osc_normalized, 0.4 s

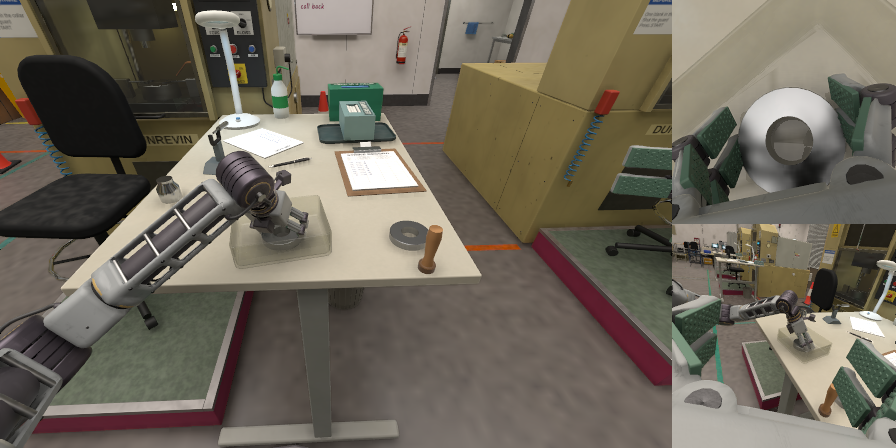R 393 -223 1386, 22 97 -7, 96 -22 -14, 112. L 647 241 1094, 55 -1 -83, -2 -100 0, 88. Camera 113 16 1518, 79 14 -59, 18 -98 0

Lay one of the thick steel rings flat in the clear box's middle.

[-0.002, 0.000, 0.001, 0.000, 0.000, 0.000, -1.00, 0.002, 0.003, -0.011, 0.000, 0.000, 0.000, -0.98]
